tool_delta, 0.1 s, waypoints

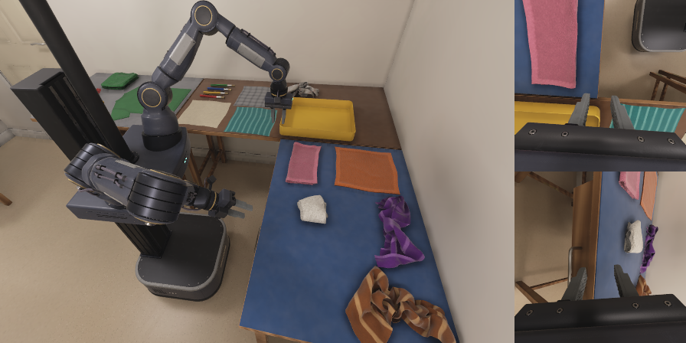R -78 734 506, 80 60 6, 59 -80 3, 44. L 64 622 908, 0 100 0, -98 0 22, 33. Base. Camera 1589, -3 72 69, 100 5 0

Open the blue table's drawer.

R491486506490503499500 L499500500500500500500 B499500500
